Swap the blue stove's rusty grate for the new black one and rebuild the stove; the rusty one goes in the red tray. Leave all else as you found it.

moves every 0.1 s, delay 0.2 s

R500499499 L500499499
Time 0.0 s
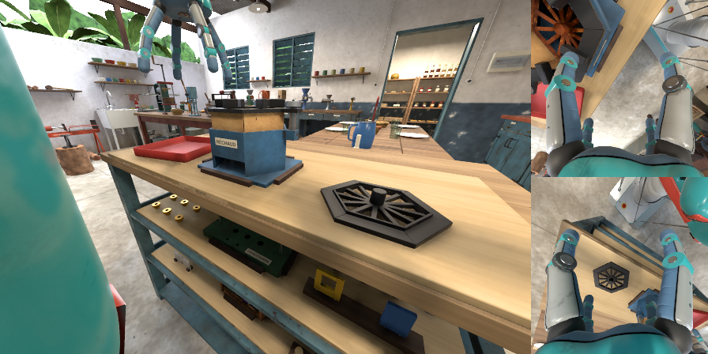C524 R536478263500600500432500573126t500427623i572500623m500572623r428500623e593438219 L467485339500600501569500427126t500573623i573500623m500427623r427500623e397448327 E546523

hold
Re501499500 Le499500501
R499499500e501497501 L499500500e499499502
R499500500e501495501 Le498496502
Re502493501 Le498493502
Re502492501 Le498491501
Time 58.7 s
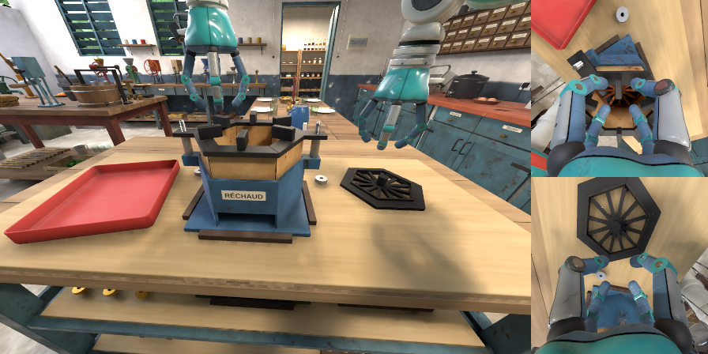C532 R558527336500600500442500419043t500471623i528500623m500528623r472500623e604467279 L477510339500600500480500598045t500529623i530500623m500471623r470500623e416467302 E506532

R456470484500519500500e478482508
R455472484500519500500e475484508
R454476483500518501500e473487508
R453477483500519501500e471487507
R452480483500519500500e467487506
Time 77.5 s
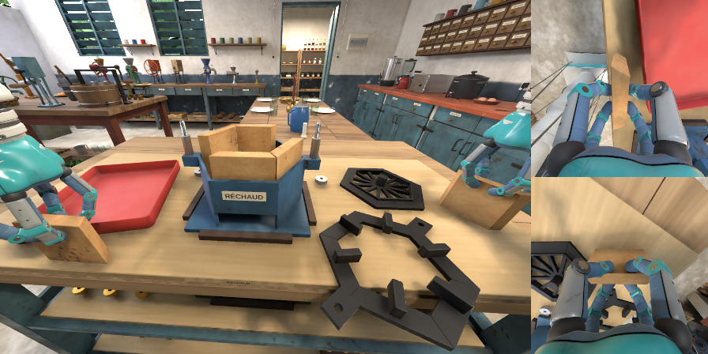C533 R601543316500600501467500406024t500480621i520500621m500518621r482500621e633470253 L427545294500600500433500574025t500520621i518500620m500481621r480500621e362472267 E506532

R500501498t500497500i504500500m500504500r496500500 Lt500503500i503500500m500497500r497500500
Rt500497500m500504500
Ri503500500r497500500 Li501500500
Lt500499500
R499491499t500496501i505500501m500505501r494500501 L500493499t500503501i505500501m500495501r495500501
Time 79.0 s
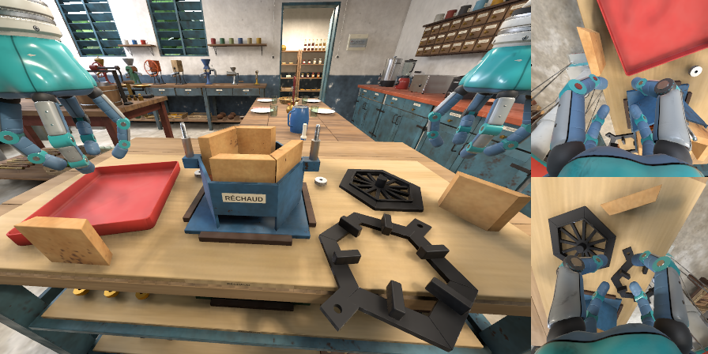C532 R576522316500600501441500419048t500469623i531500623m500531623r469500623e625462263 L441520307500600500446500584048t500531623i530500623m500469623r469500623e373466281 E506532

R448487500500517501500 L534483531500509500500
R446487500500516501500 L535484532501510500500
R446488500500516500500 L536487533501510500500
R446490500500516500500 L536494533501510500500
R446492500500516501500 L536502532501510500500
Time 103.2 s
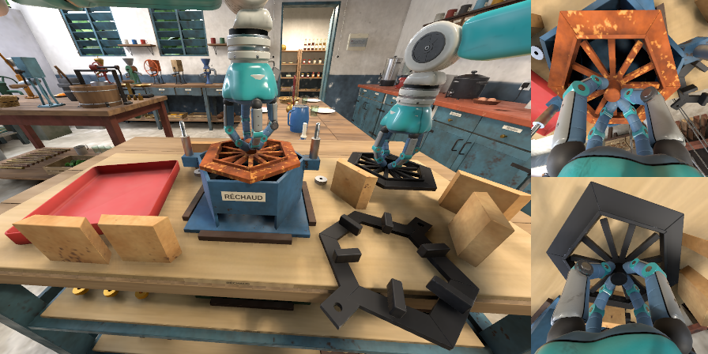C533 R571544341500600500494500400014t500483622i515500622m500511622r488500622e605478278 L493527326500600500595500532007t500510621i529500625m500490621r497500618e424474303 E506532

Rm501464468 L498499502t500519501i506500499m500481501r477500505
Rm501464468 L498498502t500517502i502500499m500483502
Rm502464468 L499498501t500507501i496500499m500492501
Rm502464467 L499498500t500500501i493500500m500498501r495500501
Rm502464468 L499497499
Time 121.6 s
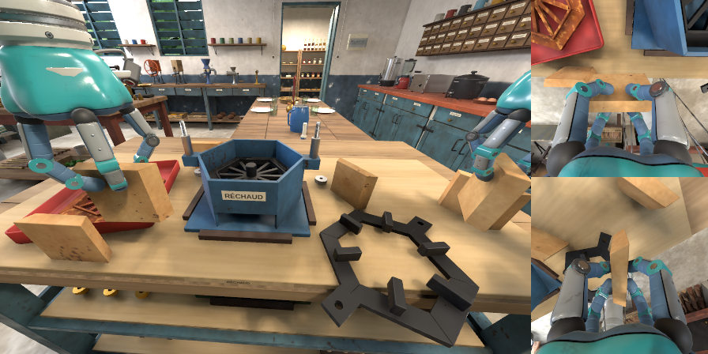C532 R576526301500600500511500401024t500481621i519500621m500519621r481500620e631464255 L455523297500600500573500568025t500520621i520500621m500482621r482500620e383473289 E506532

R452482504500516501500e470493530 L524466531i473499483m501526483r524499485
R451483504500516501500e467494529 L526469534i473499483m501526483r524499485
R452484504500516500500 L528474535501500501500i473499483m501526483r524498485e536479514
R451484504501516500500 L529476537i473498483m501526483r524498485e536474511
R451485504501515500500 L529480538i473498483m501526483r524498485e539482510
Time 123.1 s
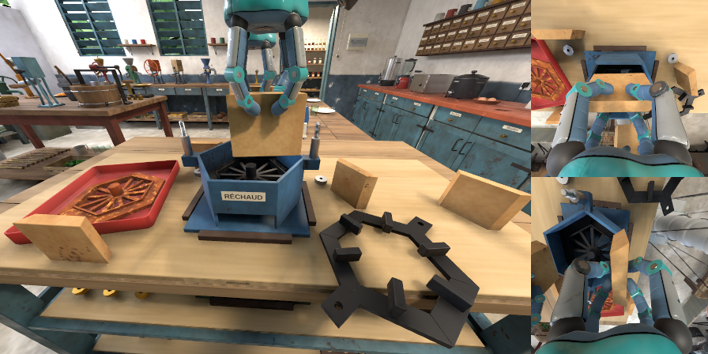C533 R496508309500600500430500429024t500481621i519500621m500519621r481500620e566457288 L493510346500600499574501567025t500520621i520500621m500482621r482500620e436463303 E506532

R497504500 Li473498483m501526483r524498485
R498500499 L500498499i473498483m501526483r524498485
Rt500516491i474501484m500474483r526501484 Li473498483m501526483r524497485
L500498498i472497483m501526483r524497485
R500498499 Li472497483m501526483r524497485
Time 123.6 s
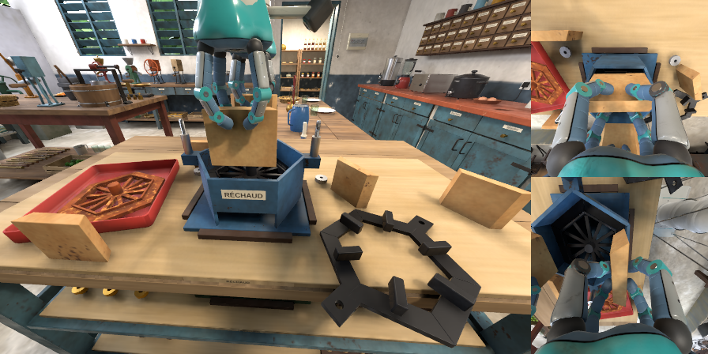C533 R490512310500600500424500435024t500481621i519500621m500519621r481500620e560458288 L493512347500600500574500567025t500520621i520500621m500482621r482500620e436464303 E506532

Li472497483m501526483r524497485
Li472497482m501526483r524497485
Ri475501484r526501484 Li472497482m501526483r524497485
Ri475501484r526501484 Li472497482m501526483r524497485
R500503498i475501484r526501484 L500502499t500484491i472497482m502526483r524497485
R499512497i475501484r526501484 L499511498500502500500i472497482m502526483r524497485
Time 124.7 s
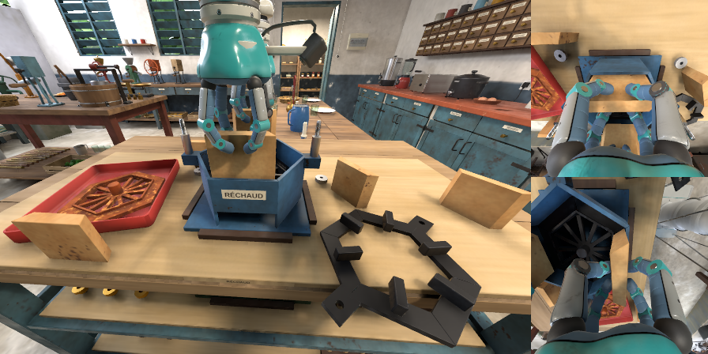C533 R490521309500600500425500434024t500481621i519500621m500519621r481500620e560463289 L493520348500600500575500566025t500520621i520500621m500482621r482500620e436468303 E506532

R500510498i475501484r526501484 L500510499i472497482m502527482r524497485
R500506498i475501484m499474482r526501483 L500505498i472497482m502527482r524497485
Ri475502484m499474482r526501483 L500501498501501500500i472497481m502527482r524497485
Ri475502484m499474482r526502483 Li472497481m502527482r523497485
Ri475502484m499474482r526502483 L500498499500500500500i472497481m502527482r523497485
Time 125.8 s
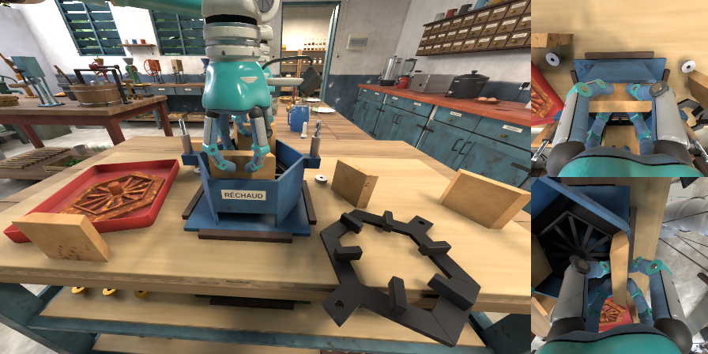C533 R490527309500600500424500435024t500481621i519500621m500519621r481500620e560467289 L493527348500600500575500566025t500520621i520500621m500482621r482500620e436472303 E506532

Rt500497500i503500500m500504500r497500500 Lt500503500i503500500m500497500r497500500
Ri503500500
Rr498500500 Li502500500m500498500r498500500
Li501500500m500499500r499500500
R500491499t500495501i505500501m500504501r495500501 L500492499t500505501i504500501m500494501r494500501
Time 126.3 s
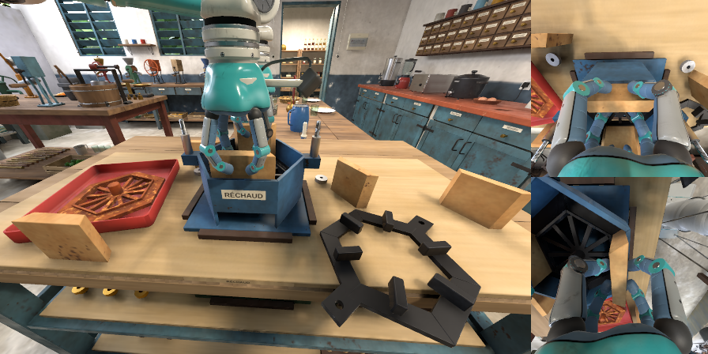C533 R490528309500600500425500434033t500476621i522500621m500523621r477500621e560467289 L493527348500600500575500566033t500524621i523500621m500478621r479500621e436472303 E506532

R500478499t500493502i506500502m500506502r492500502 L500480499t500507501i505500501m500493501r493500501
R507467502500498500500t500493502i506500502m500506502r494500502 L494470502t500507502i506500502m500493502r493500502
R518461506500495500500t500496501i505500501m500505501e516477500 L483468507t500503501r495500501
R531465512500492500500e528477499 L471477514m500497501r496500501
R542475516500490499500e536486498 L461493520
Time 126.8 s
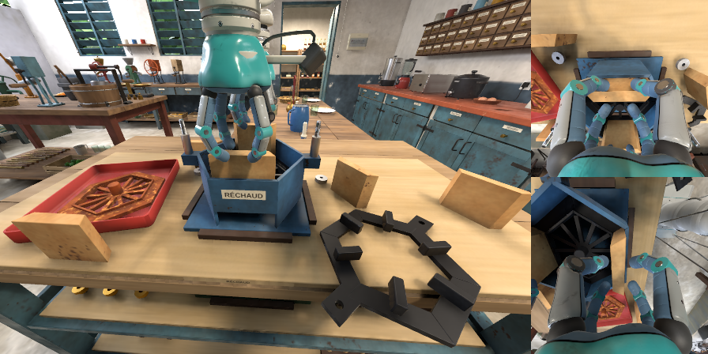C532 R491520309500600500425500434044t500470623i528500623m500528623r470500622e561463289 L492520348500600500575500566045t500530622i528500622m500472622r473500622e435468303 E506532

R548484518500489499500 L456507522i501500500
R551490520500489500500 L455513523500499500500
R552496520500489500500 L456519521
R552501519500489500500 L459524519
R550509519500488499500 L467528516
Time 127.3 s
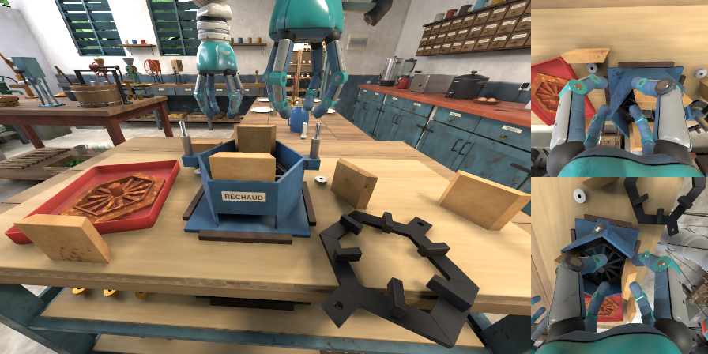C533 R514509318500600500439500421049t500469623i531500623m500531623r469500623e580458287 L472519359500600500575500566049t500531623i531500623m500469623r469500623e425467303 E506532

R547518518500488499500 L480531510
R541528515500489500500e524513492 L490526504
R532539511500489500500 L496513501
R519544507500490500500
R508542502501492500500 L500498499
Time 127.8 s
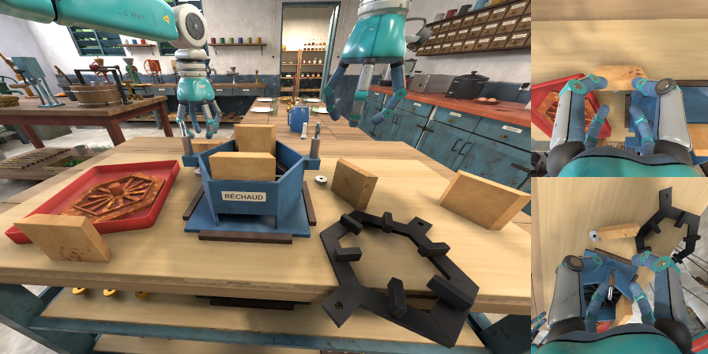C533 R540516328500600500457500410049t500469623i531500623m500531623r469500623e597462283 L457534366500600500575500566049t500531623i531500623m500469623r469500623e422475303 E506532

R502531500501495500500
R499515499
hold
R500499499
hold
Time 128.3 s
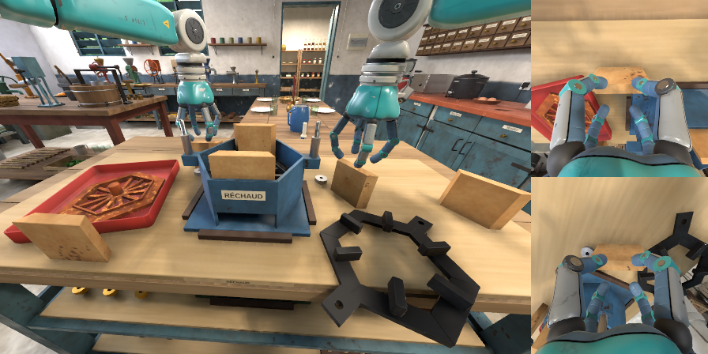C533 R545535330500600500468500405049t500469623i531500623m500531623r469500623e599472282 L457535367500600500575500566049t500531623i531500623m500469623r469500623e422475303 E506532

hold
hold
R500510498500501500500t500503499i496500499m500496499r504500499 L500510499500499500500t500498499i496500499m500504499r503500499
R500520498500503500500t500509497i487500496m500487496r513500496 L501520500500498500500t500492498i487500496m500513496r512500497
R500521499t500504500i496500500m500496500r504500500 L501521500t500496500i495500500m500505500r504500500
R499516500500501500500t500503501i498500501m500498501r502500501 L501515500t500497501r503500501
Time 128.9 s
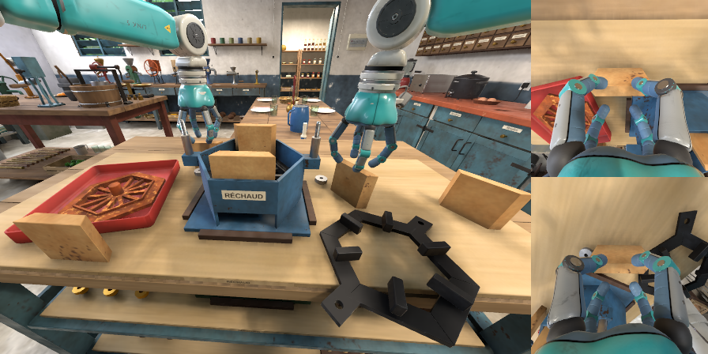C532 R545539330500600500467500406046t500470623i529500622m500529622r471500623e599474282 L457538367500600500574500567046t500530623i530500623m500470623r470500622e423476303 E506532

R499508499t500501500i497500500m500498500r502500500 L500508498t500498500i497500500m500503500r503500500
Rt500512495i482500492m500482492r518500492 Lt500487495i481500492m500519492r519500492
Rt500516493i477500489m500477489r523500489 Lt500479490i470500484m500529484r529500484
Rt500515494i478500489m500478489r522500489 Lt500503502i504500502m500496502r496500502
Rt500514494i478500488m500479489 Lt500497499i492500497m500507498r505500499
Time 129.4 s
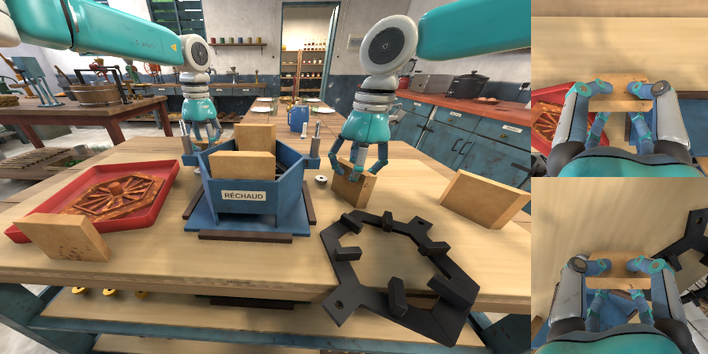C532 R545545330500600500465500406028t500478621i520500621m500519620r481500620e598478282 L457544367500600500574500568027t500521621i520500621m500481621r481500620e425480303 E506532

Rt500514493i476500487m500478488r521500489 Lt500488494i480500489m500519490r517500492
Rt500515492i476500486m500477487r522500487 Lt500479488i469500480m500530481r528500482
Ri475500485m500476486 Lt500481489i471500481r527500483
Rt500516492i474500485r523500486 Lt500482490r526500483
R500497499i474500484m500475485 L500497499i471500481
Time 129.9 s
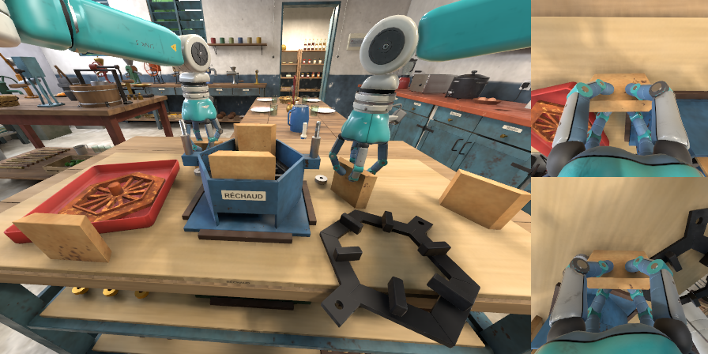C533 R545545330500600500465500406025t500480621i520500621m500519620r482500620e598478282 L457544367500600500574500568025t500520621i520500621m500481621r482500621e425480303 E506532

R500492499t500516491i473500483m500475484r524500485 L500492499
R500486499 L500486499
R500479499t500517490m500474483r525500484 L500478499
R500475498e501485501 L500474499
R499474498 L500474499
R500479499 L500479499
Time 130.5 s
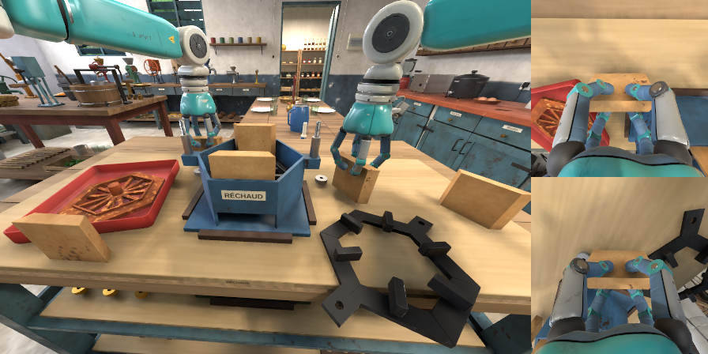C533 R545540330500600500465500406025t500480620i520500621m500519621r482500620e598475282 L457539367500600500573500568025t500520621i520500621m500481621r482500621e424478303 E506532

R500487499 L500487499
hold
hold
hold
R499485499500505500500 L501485496500493500500
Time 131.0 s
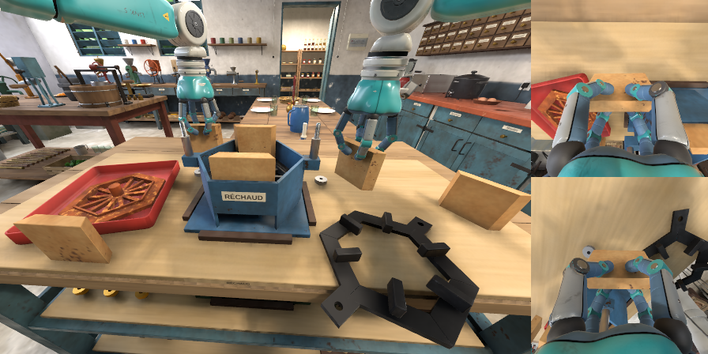C533 R545533330500600500465500406025t500480620i520500621m500519621r482500620e599471282 L457532367500600500574500568025t500520621i520500621m500481621r482500621e423474303 E506532

R498472498500511500500 L503472493500486500500
R496459497501517500500 L507460487501479500500t500483491i471499481m501528481r526499483
R492454496500521500500 L512456480500474500500
R486451495500522500500t500516491i472501482m501474483r525501484e491473502 L515455475500472500500
R480452493500522500500 L518458471500471500500i471499481m501528481r526499483
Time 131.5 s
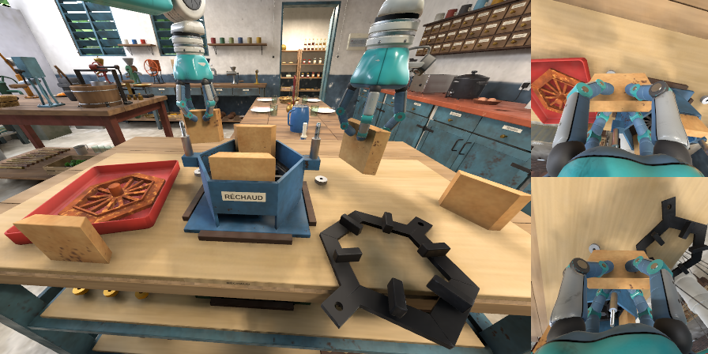C533 R544520330500600500448500415025t500480620i520500621m500519621r482500620e599466282 L459520363500600500555500583025t500520621i520500621m500482621r482500621e420469303 E506532

R472456491500522500500 L520460467500471500500i471499481m501528481r526499483
R466462489500523500500 L521463464501471500500i471499481m501528481r526499483
R460471487500523500500i472501482m501474483r525501484 L523469462501470500500i471499481m502528481r526499483
R456480486500522500500i472501482m501474483r525501484 L523479462500472500500i471499480m502528480r526499483
R453492486500523500500i472501482m501474483r525501484e466491505 L516500474499480500500i471499480m502528480r526499483
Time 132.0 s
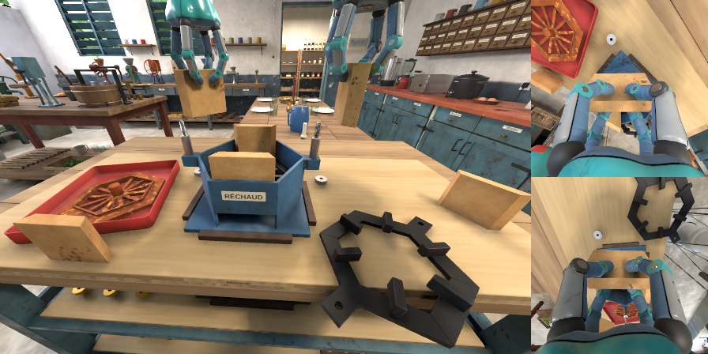C533 R530498326500600500417500444025t500480620i520500621m500519621r482500620e590453284 L470499346500600501505499600025t500520621i520500621m500482621r482500621e414458302 E506532

R456504486500522500500i472501482m501474483r525501484e466496505 L507518487499489500500i471499480m502528480r526499483
R468515490501517500500i472501482m501474483r525501485e477505504 L502519496i471499480m502528480r526499483
R484521494501512500500i472501482m501473483r525501485e490510503 L501508498500499499500i471499480m502528480r526499483
R495516497500506500500i472501482m502473483r525501485e496509502 L501501498i471499480m502528480r526498483
R498507498i472501482m502473482r525501484e498504501 Li471498480m502528480r526498483
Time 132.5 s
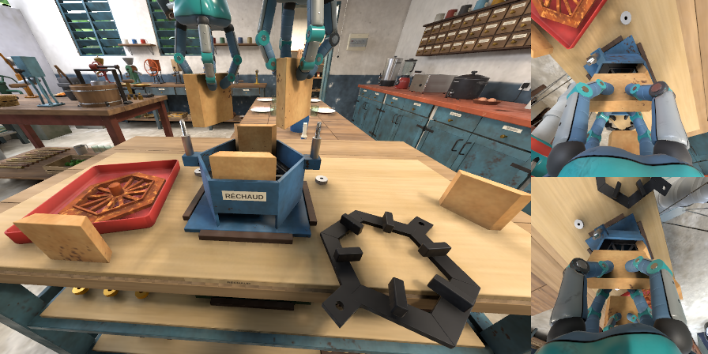C533 R509500320500600500403500477025t500480620i520500621m500519621r482500620e574450287 L476503337500600500479500598025t500520621i520500621m500482621r482500621e414458301 E506532

Ri472501482m502473482r525501484 L499498499i471498480m502528480r526498483
R500499498i472501482m502473482r525501484 Li471498480m502528480r526498483
Ri472501482m502473482r525501484 Li471498480m502529480r526498483
Ri472501482m502473482r525501484 Li471498480m502529480r526498483
Ri472501482m502473482r525501484 Li471498480m502529480r526498483
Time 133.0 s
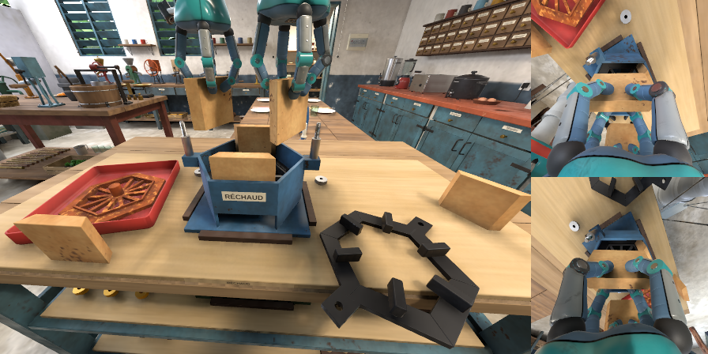C533 R507504319500600500402500481025t500480620i520500621m500519621r482500620e573453287 L476503337500600500479500598025t500520621i520500621m500482621r482500621e413459301 E506532

Rt500516492i472501482m502473482r525501484 Li471498480m502529480r526498483
R500499499i472501482m502473482r525501484 L500499499i471498480m502529480r526498483
R499507499500499500500i472501482m502473482r525502484 L500507499i471498480m502529480r526498483
R498516498500497500500i472502482m502473482r525502484 L501515500500502500500i470498480m502529480r526498483
R498520497i472502482m502473482r525502484 L501519501i470498480m503529480r526498483
R498520496i472502482m502473482r525502484 L502520501t500484492i470498480m503529480r526498483
R499519496i472502482m502473482r525502484 L502519500i470498480m503529480r526498483
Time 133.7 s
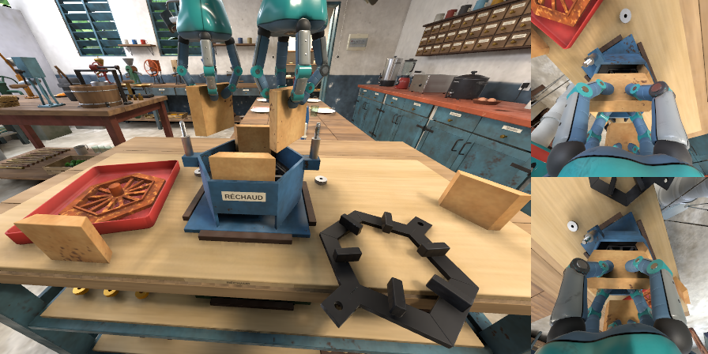C532 R507508320500600500402500479025t500480621i520500621m500519621r482500620e573455288 L476507337500600500480500598025t500520621i520500621m500482621r482500621e414461302 E506532

R499518497i472502482m502473482r525502484 L500518499i470498480m503529480r526498483
R501518497i472502482m502473482r525502484 L499517500i470498480m503529480r526498483
R502517496i472502482m502473482r525502484 L498517502i470498480m503529480r526498484
R502516496i472502482m502473482r525502484 L498516501i470498480m503529480r526498484
R501514497i472502482m502473482r525502484 L498514499i470498480m503529480r526498484
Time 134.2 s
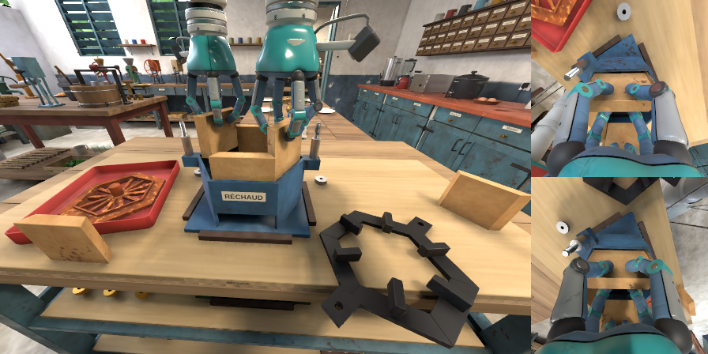C533 R507520318500600500402500478025t500480621i520500621m500519621r482500620e573462289 L476519338500600500481500598025t500520621i520500621m500482621r482500621e414467302 E506532

R500511498i472502482m503473482r525502484 L499511498i470498480m503529480r526498484
R499508499i472502482m503473482r525502484 L501508499i470498480m503529480r526498484
Ri472502482m503473482r525502484 L501503499i470498480m503529480r526498484
Ri472502482m503473482r525502484 Li471498481m503528480r525498483
R500499499i472502482m503473482r525502484 Li471498481m503529480r525498484
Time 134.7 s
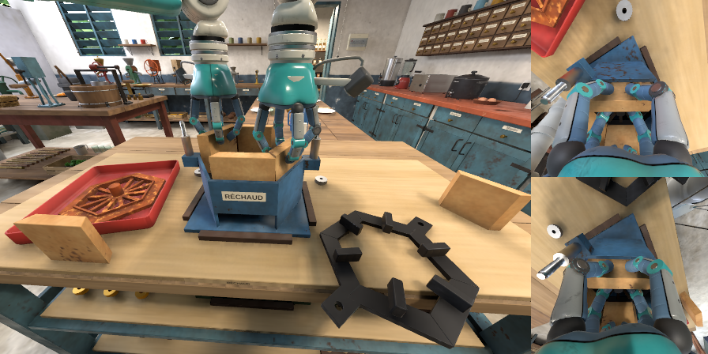C533 R507528318500600500402500478025t500480621i520500621m500519621r482500620e573467289 L476527339500600500481500598025t500520621i520500621m500482621r482500621e414471302 E506532

Ri472502482m503473482r525502484 L500499498i471498481m503529480r525498484
R500500498t500512494i478502487m502479487r519502489 L500500498t500488494i477498487m502523486r520498489
Rt500504498i492501497m501492497r507501497 Lt500496498i491499496m501509496r507499497
Rt500499500i501500500m500501500r499500500 Lt500501500i501500500m500499500r499500500
Rt500498500i502500500m500502500r498500500 Lt500502500i502500500m500498500r498500500
Rt500497500i503500500m500503500r497500500 Lt500503500i503500500m500497500r497500500
Ri503500500m500503500r497500500 Lt500503500i504500500m500496500r497500500
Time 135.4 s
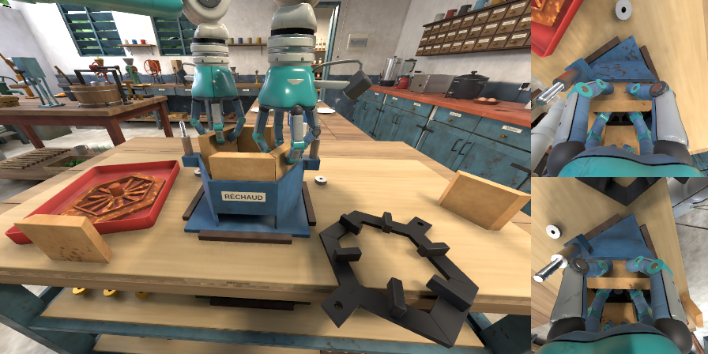C532 R507528318500600500402500478027t500479621i520500621m500519621r482500621e573467289 L476527339500600500481500598027t500521621i520500621m500481621r481500621e414471302 E506532

Rt500498500 Lt500503500r497500500
hold
R500496499t500497500i503500500m500504500r495500500 L500496499t500504500i504500500m500495500r495500500
R500486499t500496501i505500501m500506501r493500501e501489500 L500486499t500505501i505500501m500494501r494500501
R501474500t500495502i506500502m500507502r493500502 L499474499i505500501m500494501r493500501
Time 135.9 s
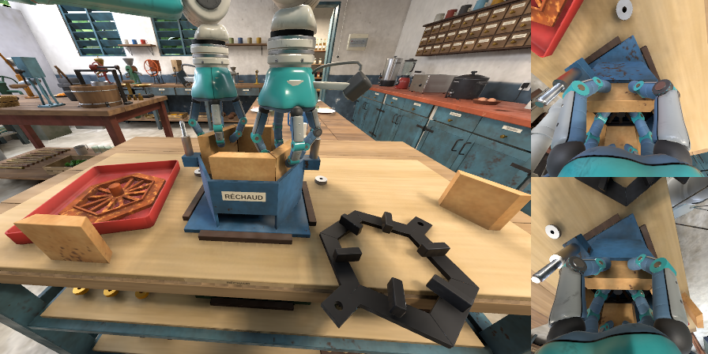C532 R507529318500600500402500478034t500475621i524500621m500523621r478500621e573467289 L476528339500600500481500598035t500525621i525500622m500477621r477500621e414472302 E506532

R506464499500502500500r494500502 L496464496500498500500t500503501m500495501r495500501
R514460499500504500500t500497501i503500501m500504501 L491459491500495500500i503500501m500497501r496500501
R529468499500506500500 L481468481500493500500t500501501
R543481498500507500500i501500500 L469482471500491500500
R551492498500508500500i501500500 L463494466500490500500
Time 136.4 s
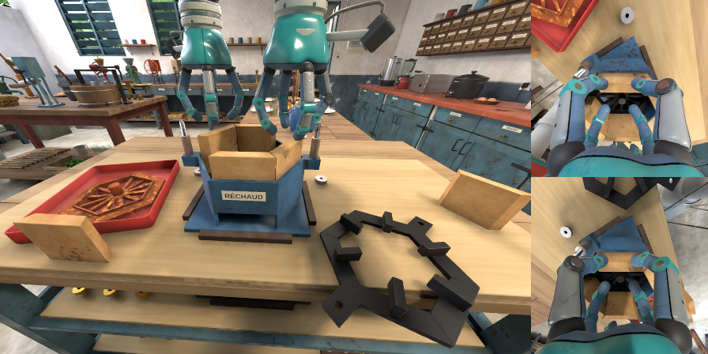C533 R510514318500600500402500481046t500470623i530500623m500530623r470500623e576459288 L474514337500600500478500597047t500530622i530500623m500470622r470500622e411464302 E506532

R551497498500508500500e545496485 L463501464500490500500
R552501498500508500500e542496483 L464505464500490500500
R551503498500507500500 L464508465499490500500
R551506498500507500500 L464512466499490500500
R551507499500508500500 L465514466499490500500
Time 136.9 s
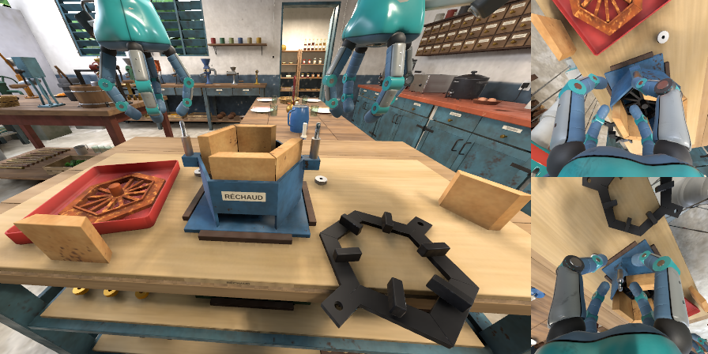C532 R536510317500600500400500495048t500469623i531500623m500531623r470500623e599455281 L455511320500600501460499592048t500531623i531500623m500469623r469500623e389462292 E506532

R551509498500508499500 L466517466499490500500
R550510497500508499500 L466519467500490500500
R549511498500508500500 L468523469500491500500
R549512499500508500500 L471526472500491500500
R549514499500508500500e521501477 L480529480499492500500
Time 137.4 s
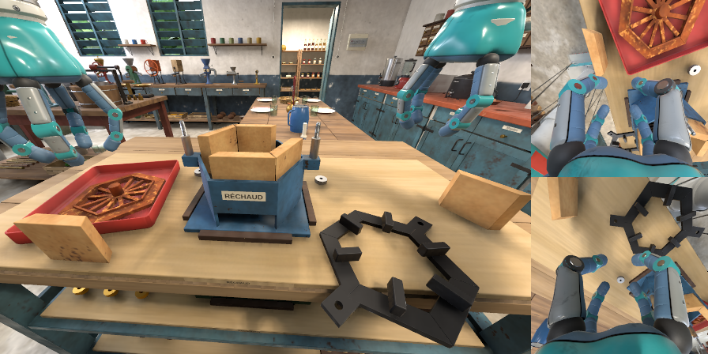C532 R564515317500600500400500510048t500469623i531500623m500531623r470500623e619458268 L436520302500600500443500582048t500531623i531500623m500469623r469500623e369462275 E506532

R548516498500508500500 L489528489499494500500
R547520499500507500500 L495518496
R544524499500507499500 L498507498
R531526498500506499500 L500501499
R517526499500505500500
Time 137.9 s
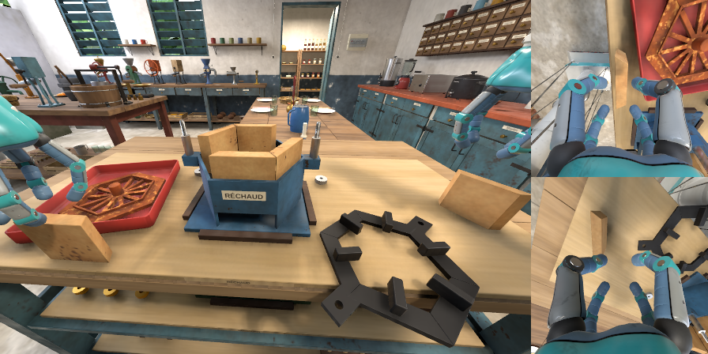C532 R591524316499600500403499524048t500469623i531500623m500531623r470500623e631460256 L426534294500600500434501575048t500531623i531500623m500469623r469500623e362465266 E506532

R508518500
R503507499
hold
hold
hold
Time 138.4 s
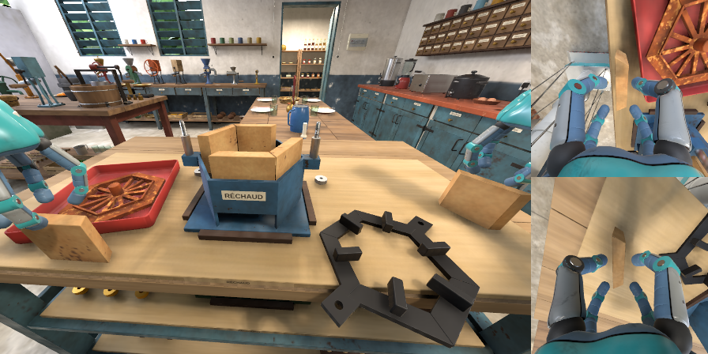C532 R601535316500600500405500531048t500469623i531500623m500531623r470500623e633465253 L426535293500600500434500575048t500531623i531500623m500469623r469500623e362465266 E506532

hold
R500510501500502500500t500502499i496500499m500497499r503500499 L500510501t500497499i497500499m500503499r503500499
R500521501500503500500t500509497i487500496m500488496r512500496 L501521503t500492498i488500497m500511497r511500497
R500522501500503500500t500504500i495500500m500496500r504500500 L501522502t500495500i495500500m500504500r504500500
R501516501m500498501r502500501 L501516501m500502501r502500501
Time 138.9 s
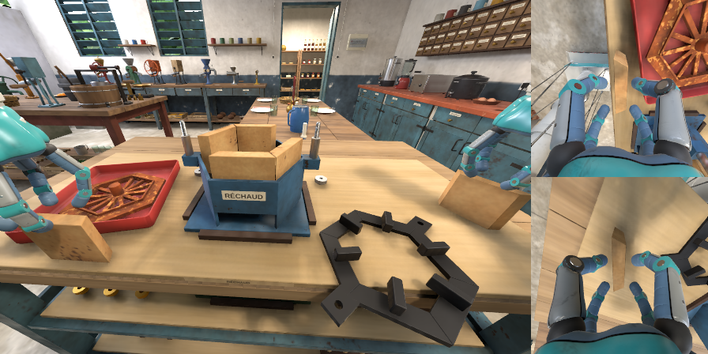C532 R601539316500600500406500533046t500470622i530500623m500530622r470500622e633466253 L426538294500600500434500575046t500530623i530500623m500470623r470500622e362466266 E506532

R500508499t500501500i497500500m500498500r502500500 L500508499t500495499i493500498m500507498r507500499
Rt500512496i482500493m500483494r517500493 Lt500485493i478500490m500522490r521500490
Rt500503500i495500499m500495499r505500499 Lt500501501i501500501m500499501r499500501
Rt500508498i488500495m500488496r512500496 Lt500503502i504500502m500496502r497500502
Rt500514493i479500488m500479489r522500488 Lt500495499i493500498m500507498r509500498
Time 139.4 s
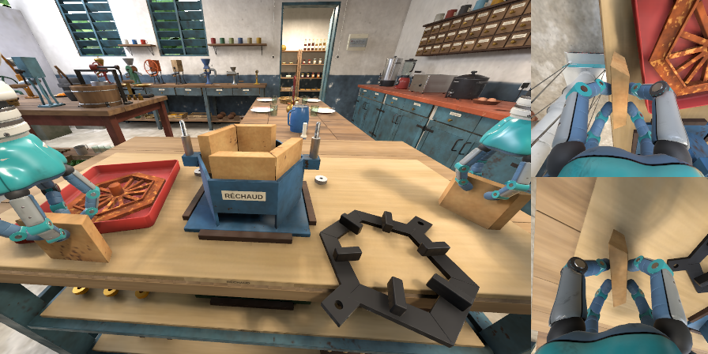C532 R601545316500600500406500535028t500478621i519500621m500520620r480500621e632470254 L427544295500600500434500575026t500520621i519500620m500481620r480500620e363471268 E506532

Rt500519489i473500482m500473483r528500482 Lt500483492i477500488m500523488r523500488
Ri474500483m500475484r527500483 Lt500478487i469500480m500531480r531500480
Rt500517491 Lt500484491i476500486m500524486r524500486
Rt500516491 Lr524500486
R500498500 Li476500486m500524486r524500485
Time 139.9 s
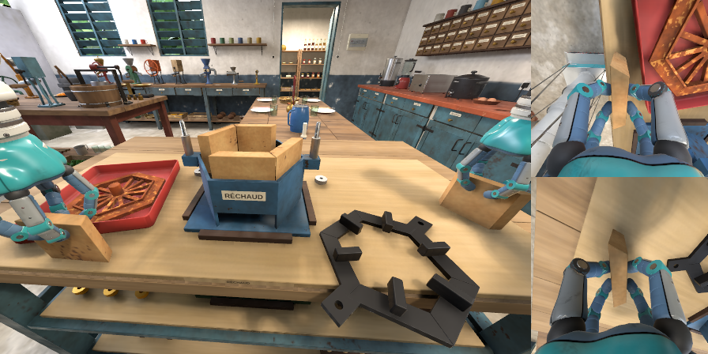C532 R601545316500600500406500535025t500480620i518500621m500519621r481500621e632470254 L427544295500600500434500575025t500519621i519500621m500481621r481500621e363471268 E506532

R500493500 L500492499t500484491i475500485m500525485r525500484
R500486500 L500486499i475500484
R500478499 L500480500i474500484m500526484r526500484
R500474499e501486498 L500475500t500483490i473500482m500527482r527500482e500495499
R500475499e501486498 L500475499e499486497
R500479499 L499480499
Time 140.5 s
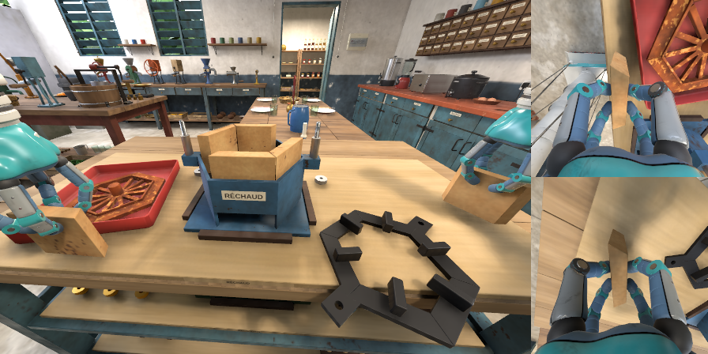C533 R601540316500600500406500535025t500480620i518500621m500519621r481500621e632468253 L427540295500600500434500575025t500519621i519500621m500481621r481500621e362469267 E506532

R500487499 L500487499
hold
hold
hold
R493488501 L505487502500505500500
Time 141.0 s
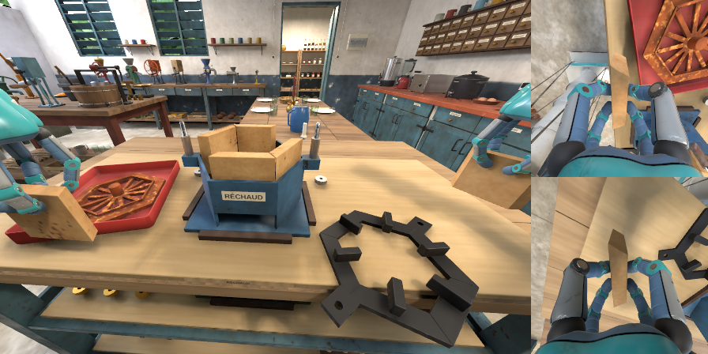C532 R601533316500600500406500535025t500480620i518500621m500519621r481500621e633464253 L427532295500600500434500575025t500519621i519500621m500481621r481500621e362464266 E506532

R483478503 L511475506500511500500
R471472506500499500500 L520466511501517500500
R462471508 L528463514501521500500
R457472510 L532462517500522500500
R454473510e477491525 L535464518500522500500
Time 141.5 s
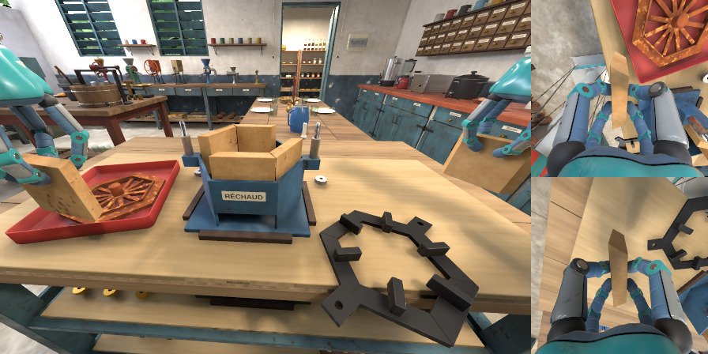C532 R592524319500600500406500534025t500480620i518500621m500519621r481500621e630461256 L433521298500600500449500586025t500519621i519500621m500481621r481500621e365462270 E506532

R453474510e474489525 L537465519500522500500
R453475509e471489525 L538467519500523500500
R453476509i474501484m500474484r527501483 L540469520500523500500
R452476510501499500500 L541472521501522500500
R451478510 L542479521501522500500
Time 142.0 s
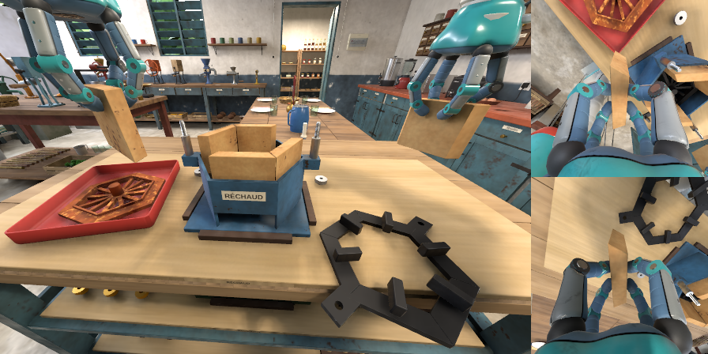C533 R567511324500600500406500534025t500480620i518500621m500519621r481500621e617456269 L453503308500600499490501600025t500519621i519500621m500481621r481500621e382459287 E506532

R451479510 L541487520501521500500
R452480510 L529504514500517500500
R451481510i474501483r527501482e456491516 L515518507500512500500
R449483510e452491514 L505517502501506499500
R449486510e450494511 L501507499501502499500
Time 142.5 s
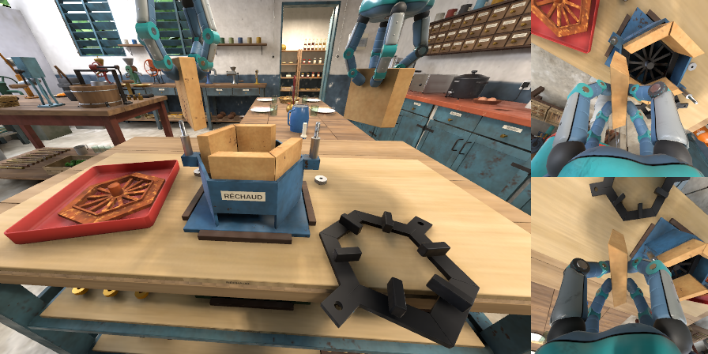C533 R540500331500600500406500533025t500480620i518500621m500519621r481500621e596452281 L473499319499600499527501596025t500519621i519500621m500481621r481500621e404457299 E506532

R449491510500499500500e445499509 L501501498
R452498510t500516492i474501484m499474483r527501482e446501505 L501499499
R465510507
R481519503i474501484m499474483r528501482
R493516500i474501484m499474483r528501482 Lt500484491i473499482r528499481
